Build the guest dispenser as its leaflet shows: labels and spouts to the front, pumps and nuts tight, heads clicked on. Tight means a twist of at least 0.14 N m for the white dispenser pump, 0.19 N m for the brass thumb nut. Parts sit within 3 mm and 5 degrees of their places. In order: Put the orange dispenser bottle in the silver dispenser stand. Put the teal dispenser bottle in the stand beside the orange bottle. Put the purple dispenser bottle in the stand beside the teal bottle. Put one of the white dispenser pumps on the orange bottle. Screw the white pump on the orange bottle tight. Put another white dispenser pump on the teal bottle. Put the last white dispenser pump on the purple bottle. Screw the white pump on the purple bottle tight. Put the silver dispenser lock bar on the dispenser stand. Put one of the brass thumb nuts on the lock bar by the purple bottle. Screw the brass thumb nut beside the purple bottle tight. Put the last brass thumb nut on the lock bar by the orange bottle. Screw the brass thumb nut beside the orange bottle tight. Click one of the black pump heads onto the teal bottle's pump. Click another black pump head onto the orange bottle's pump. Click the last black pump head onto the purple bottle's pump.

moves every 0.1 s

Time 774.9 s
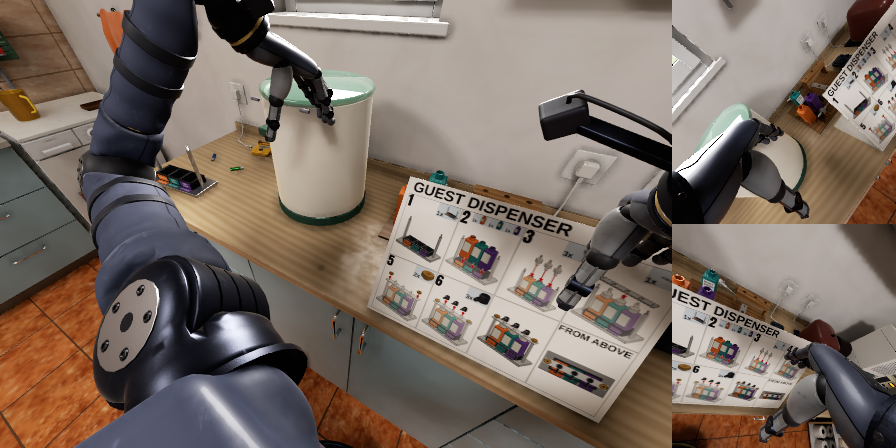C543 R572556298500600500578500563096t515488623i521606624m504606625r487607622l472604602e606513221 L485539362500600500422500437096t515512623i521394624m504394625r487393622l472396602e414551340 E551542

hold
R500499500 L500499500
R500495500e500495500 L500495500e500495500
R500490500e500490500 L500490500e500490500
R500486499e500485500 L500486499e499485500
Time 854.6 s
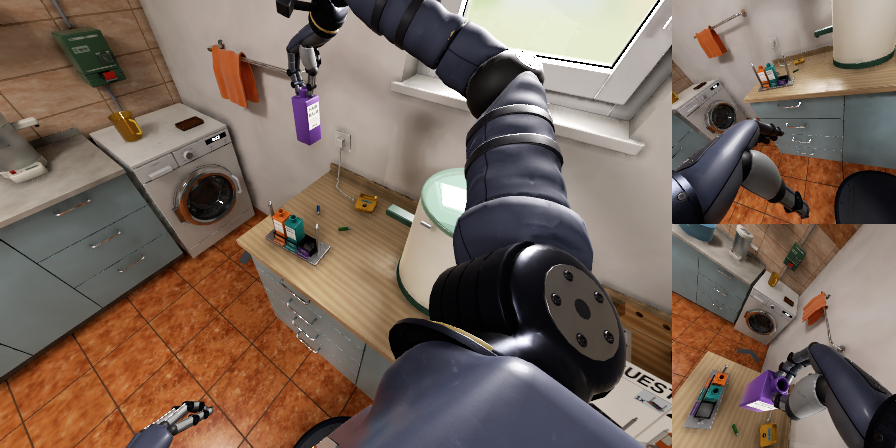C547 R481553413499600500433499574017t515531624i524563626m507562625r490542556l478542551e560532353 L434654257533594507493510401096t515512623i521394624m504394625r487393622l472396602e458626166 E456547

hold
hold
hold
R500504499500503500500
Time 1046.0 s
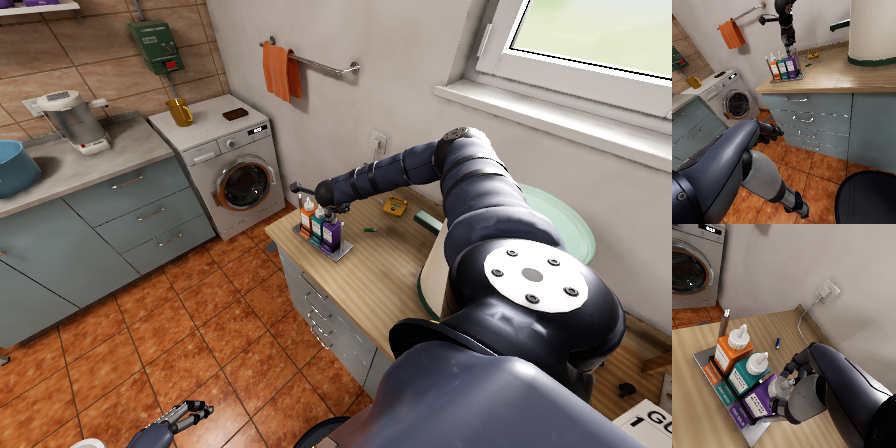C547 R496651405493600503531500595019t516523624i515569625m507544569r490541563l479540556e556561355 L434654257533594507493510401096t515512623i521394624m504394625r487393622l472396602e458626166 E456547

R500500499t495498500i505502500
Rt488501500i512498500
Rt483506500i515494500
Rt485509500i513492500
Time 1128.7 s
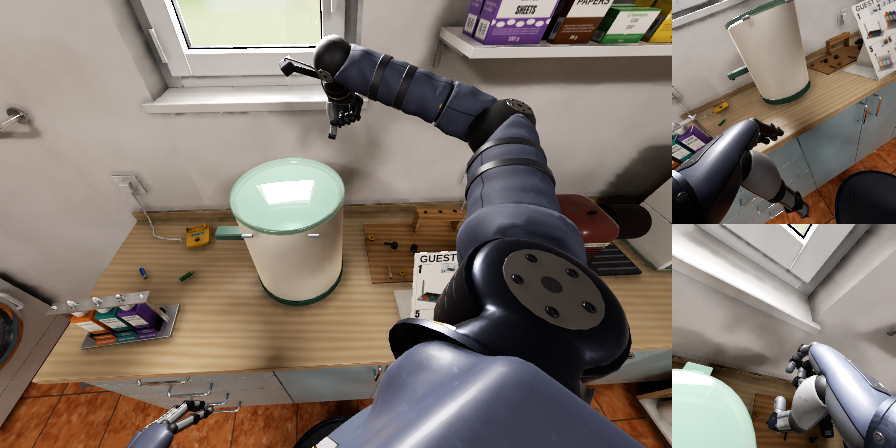C547 R501580412497600500528501596023t517520606i517574608m506543574r490540566l478539559e566548352 L434654257533594507493510401096t515512623i521394624m504394625r487393622l472396602e457626166 E456547

Rt500498504i499504505
Rt501490513i498513514
Rt502479517i498524515
Rt498473512i500526509
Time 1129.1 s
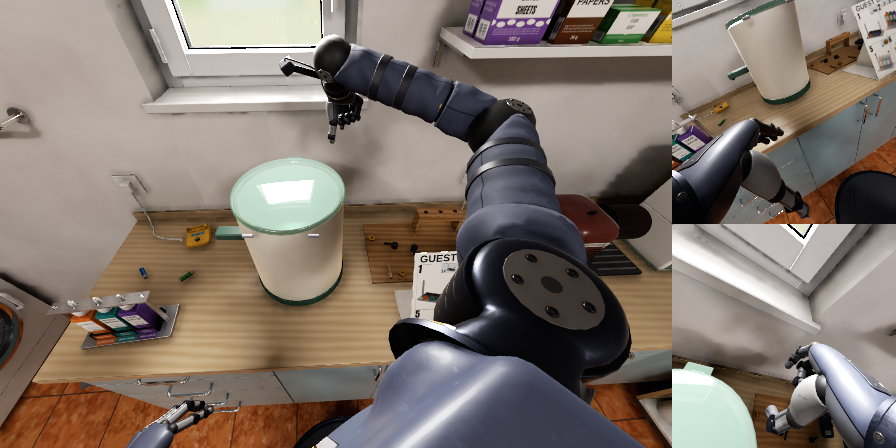C547 R501580412497600500528501596050t518504622i514595624m506543574r490540566l478539559e567548352 L434654257533594507493510401096t515512623i521394624m504394625r487393622l472396602e458626166 E456547

Rt500479504i501516502
Rt498490499i501507499
Rt498496499i500501500
Rt498498499
hold
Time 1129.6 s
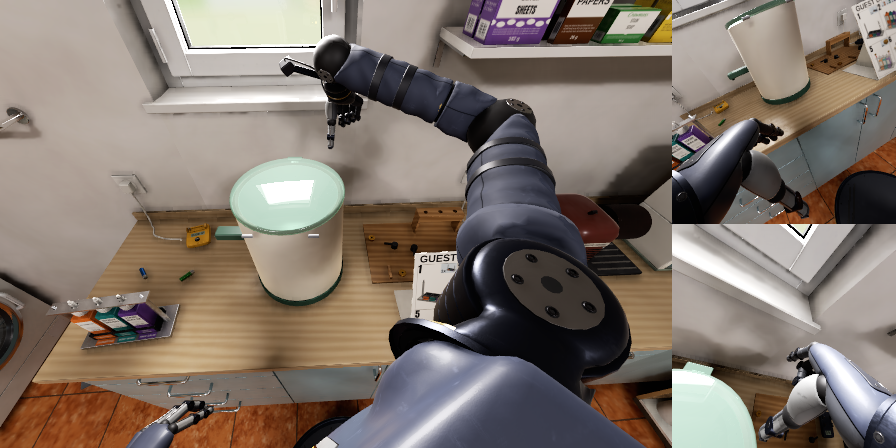C547 R501580412497600500528501596071t515488623i515606624m506543574r490540566l478539559e567548352 L434654257533594507493510401096t515512623i521394624m504394625r487393622l472396602e457626166 E456547

hold
hold
hold
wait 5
R504498500500499501500t500506502i500493502
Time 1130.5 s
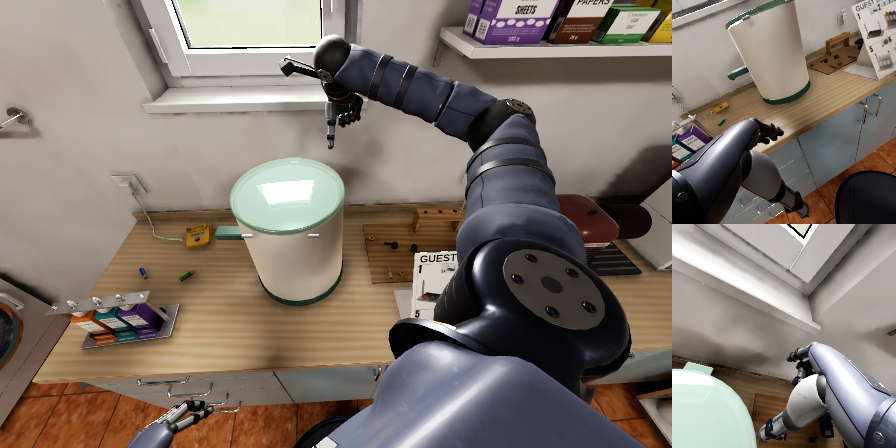C547 R501580412497600500528501596072t515488623i515605624m506543574r490540566l478539559e566548352 L434654257533594507493510401096t515512623i521394624m504394625r487393622l472396602e457626166 E456547

R509499500501498501500t500517502i500485502
R516508499501497502500i500485501
R522521499501495502500t500511500i500489500
R528535500502493503500t500509499i500490499
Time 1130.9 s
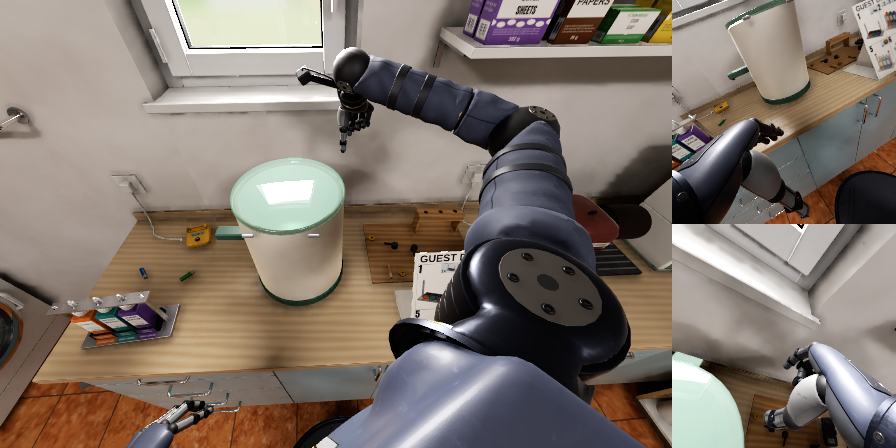C547 R508586412494600502522500598045t515505625i515587626m506543574r490540566l478539559e575549349 L434654257533594507493510401096t515512623i521394624m504394625r487393622l472396602e458626166 E456547

R532544500502492503500t500511500i500489500
R535550500501492503500t500512500i500488500
R535554500501492503500t500511500i500494500
R533556500501491502500t500508500i500495500
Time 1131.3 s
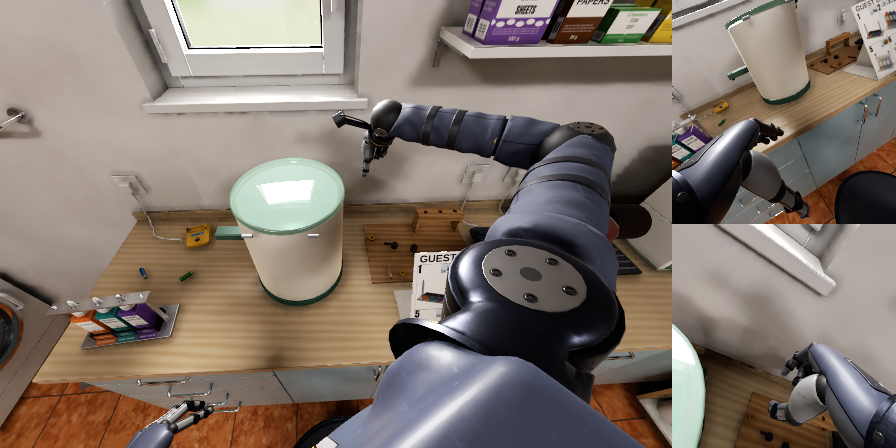C547 R523608412490599502510499600025t515519625i515575625m506543574r490540566l478539559e589551339 L434654257533594507493510401096t515512623i521394624m504394625r487393622l472396602e457626166 E456547

R531557500501491501500t500499500i500496500
R528559500500491500500t501504499i501489499m500500498r500500499l501501499
R525561500500491499500t500501500i500498500m500501500r500500501l501500500
R521562500500491498500t500509499i500494499m500500499r500500499l500500499
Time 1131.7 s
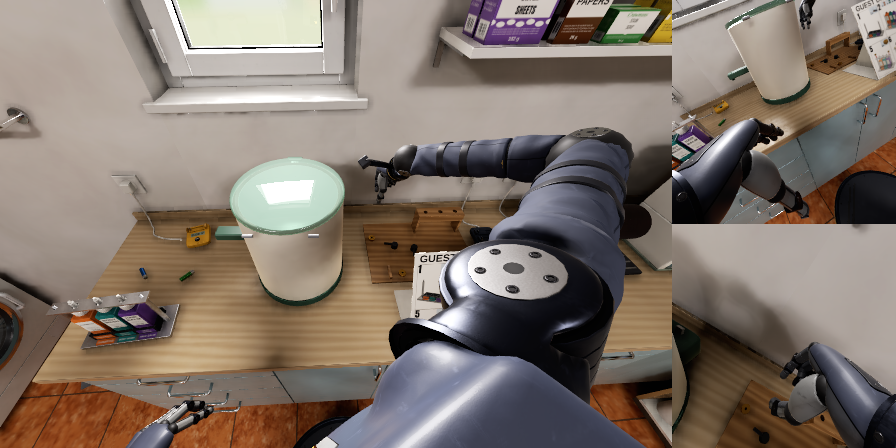C547 R534631412490599501497498600019t516522624i516568625m506543573r490540565l479539559e593551336 L434654257533594507493510401096t515512623i521394624m504394625r487393622l472396602e457626167 E456547

R515563499500491497500t499500500i499504500m500500501r500500501l500500501
R508563499500491496500
R501562499500492495500e474522518
R494554499500493495500
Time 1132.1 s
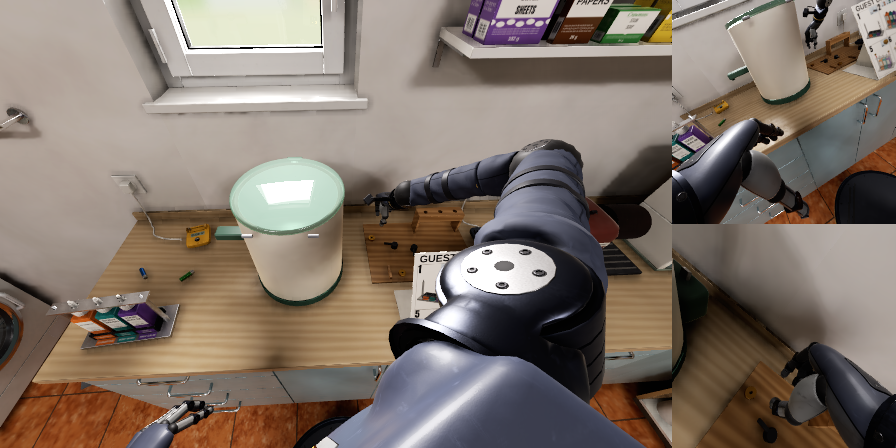C547 R538662411497600500482500598020t515522624i515572625m506543574r490540566l479539560e585559342 L434654257533594507493510401096t515512623i521394624m504394625r487393622l472396602e457626166 E456547

R489543500501495496500
R491533498
R493521499500499499500
R496510499
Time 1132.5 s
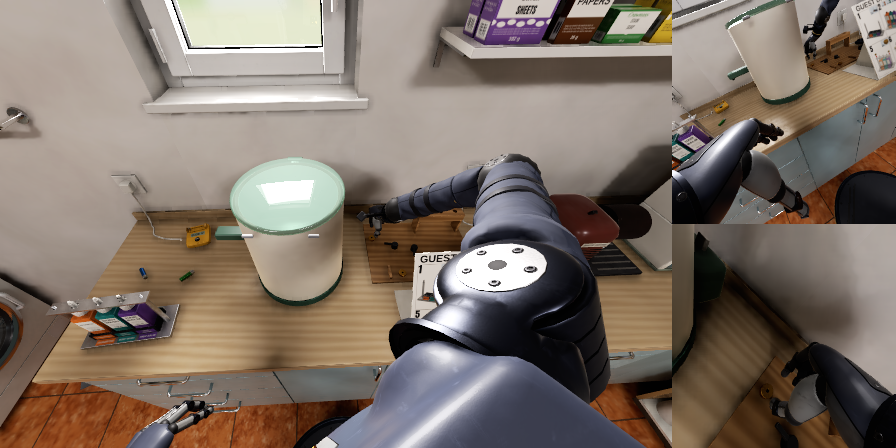C547 R534674411500600499478500598021t515522624i515572625m506543574r490540566l479539560e576568345 L434654257533594507493510401096t515512623i521394624m504394625r487393622l472396602e458626166 E456547

hold
R500500500
hold
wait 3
R499506499
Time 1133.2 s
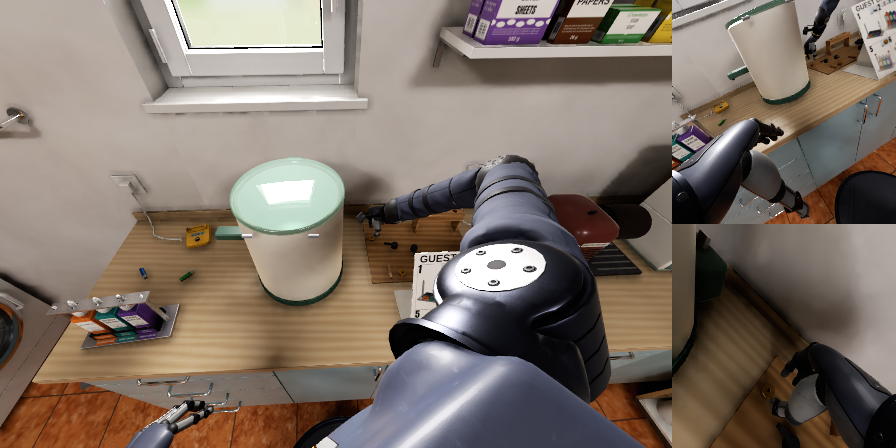C547 R534675411500600500479500598021t515522624i515572625m506543574r490540566l479539560e576569346 L434654257533594507493510401096t515512623i521394624m504394625r487393622l472396602e457626166 E456547

R499512499
R499516499
R499518499
R499516499
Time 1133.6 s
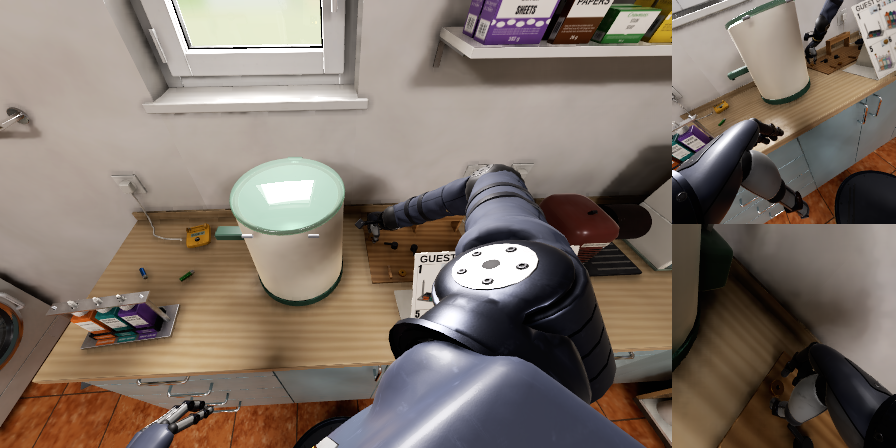C547 R534682411500600499479501598021t515522624i515572625m506543574r490540566l479539560e573573346 L434654257533594507493510401096t515512623i521394624m504394625r487393622l472396602e457626166 E456547

R500512500501500499500
R500506500
hold
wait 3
Rt500508500i500493500
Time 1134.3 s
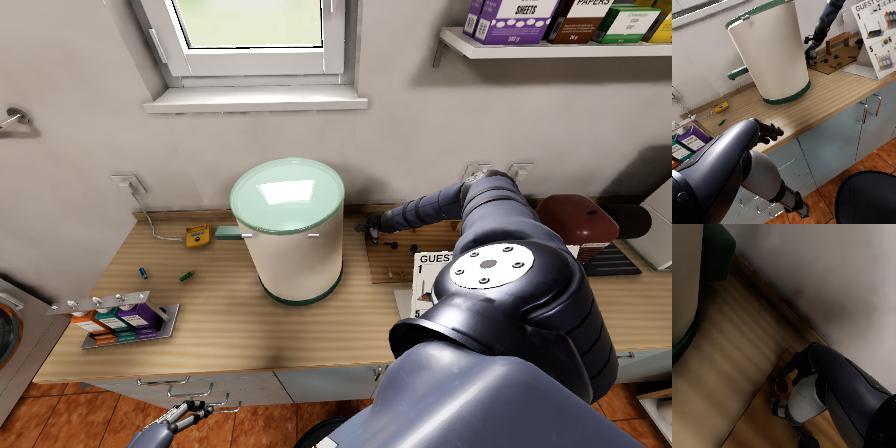C547 R534685411500600500479500598021t515522624i515572625m506543574r490540566l479539560e571576345 L434654257533594507493510401096t515512623i521394624m504394625r487393622l472396602e457626166 E456547

Rt500502500i500499500
Rt501506499i501494499m500500498r500500498l500500498
Rt500504500i500496500m500500501r500500499l501500500
Rt500503500i499497500m500500501r500500501
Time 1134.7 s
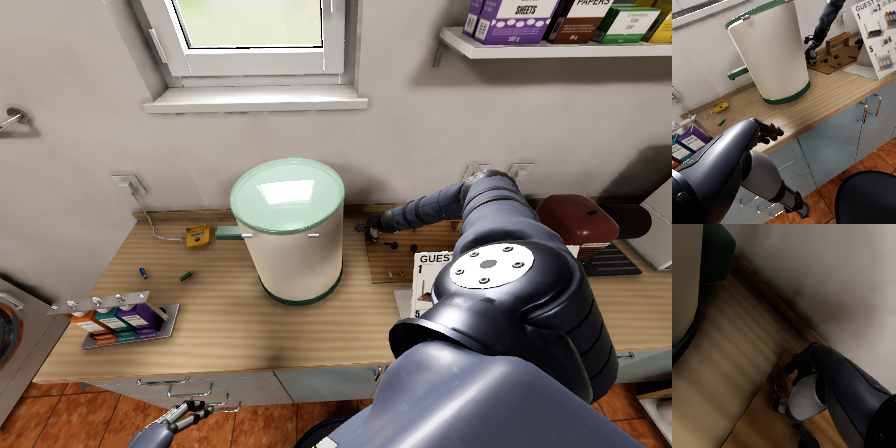C547 R534685411500600500479500598012t515528624i516566625m506543573r490540565l479539559e571576345 L434654257533594507493510401096t515512623i521394624m504394625r487393622l472396602e457626166 E456547

Rt500502501i499500501r500500501l500500501
Rt500501499i500498499
Rt500505498i501494498m500500497r500500497l500500498
Rt501507498i502491498
